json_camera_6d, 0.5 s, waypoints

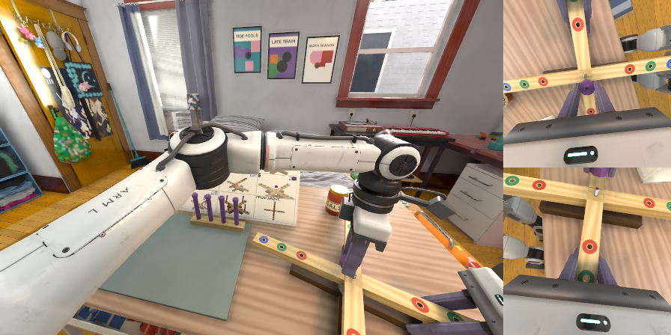R 351 330 364, -51 62 60, 47 -38 80, 35. L 222 216 384, 0 90 43, -46 38 -80, 34. Base. Camera 477, 0 -90 -43
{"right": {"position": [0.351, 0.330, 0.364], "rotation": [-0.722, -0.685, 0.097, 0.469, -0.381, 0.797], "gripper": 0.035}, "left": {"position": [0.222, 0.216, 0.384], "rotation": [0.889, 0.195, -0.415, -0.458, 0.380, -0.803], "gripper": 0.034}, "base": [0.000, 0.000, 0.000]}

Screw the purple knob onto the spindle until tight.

{"right": {"position": [0.351, 0.330, 0.364], "rotation": [-0.722, -0.685, 0.097, 0.469, -0.381, 0.797], "gripper": 0.023}, "left": {"position": [0.238, 0.227, 0.381], "rotation": [0.889, 0.195, -0.415, -0.458, 0.380, -0.803], "gripper": 0.024}, "base": [0.000, 0.000, 0.000]}
